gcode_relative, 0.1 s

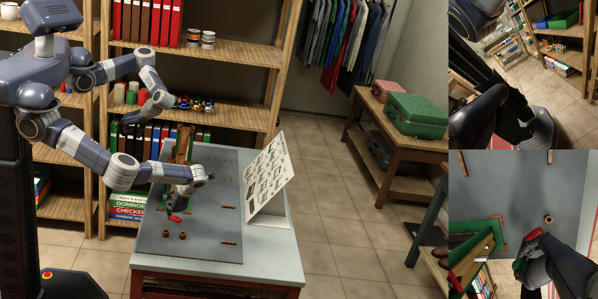R 492 -11 126, -65 65 -38, 27 -27 -92, 18, tips 16 29 124, 24 62 125, 8 62 126, -10 43 56, -22 42 51. L 299 199 278, -6 17 -98, 100 -5 -7, 43, tips 15 -18 124, 24 -75 126, 7 -76 125, -10 -40 66, -22 -39 59. Base. Camera 574 -1441 1114, 6 89 -46, 99 0 14

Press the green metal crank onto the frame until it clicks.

T1 G91 G1 X2.3 Y1.5 Z0.5 A2.2 B1.4 C-5.8 S3.5
